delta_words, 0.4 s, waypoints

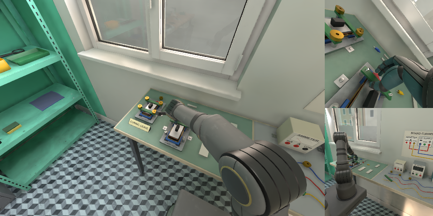R 81 538 439, 0 100 0, 41 0 91, 28, tips 12 19 105, 17 60 105, 3 59 106. Base. Head 26 45. Camera 593, 0 71 70, 100 0 0

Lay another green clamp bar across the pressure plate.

R right 56 up 40 near 35 cw 4 open 5t500497500i500502500m500502500 E499500
